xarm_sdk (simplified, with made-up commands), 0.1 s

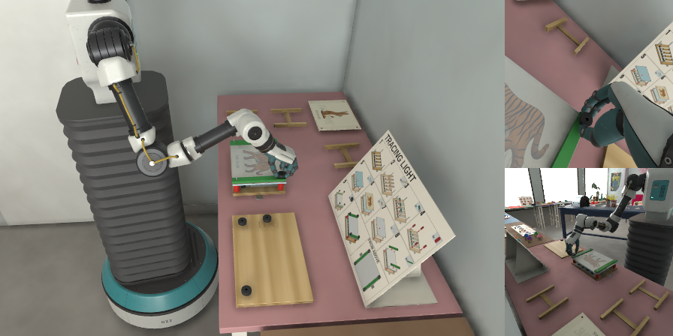R 479 -343 82, 0 0 -100, 100 -7 0, 17, tips 15 30 124, 24 63 125, 6 62 125, -10 43 56, -22 42 51. Base. Camera 143 -1299 906, 19 76 -62, 97 -24 1
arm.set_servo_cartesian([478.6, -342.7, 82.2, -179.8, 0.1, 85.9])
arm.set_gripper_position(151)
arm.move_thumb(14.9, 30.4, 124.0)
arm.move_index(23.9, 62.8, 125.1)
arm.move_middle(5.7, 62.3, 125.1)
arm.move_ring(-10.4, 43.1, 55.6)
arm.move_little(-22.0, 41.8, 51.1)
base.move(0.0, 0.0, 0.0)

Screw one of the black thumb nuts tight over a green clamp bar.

arm.set_servo_cartesian([478.2, -341.8, 82.2, -179.8, 0.1, 83.6])
arm.set_gripper_position(20)
arm.move_thumb(17.8, 48.5, 118.5)
arm.move_index(22.0, 52.7, 122.1)
arm.move_middle(5.5, 53.5, 121.3)
arm.move_ring(-10.6, 43.5, 55.4)
arm.move_little(-21.6, 41.8, 51.2)
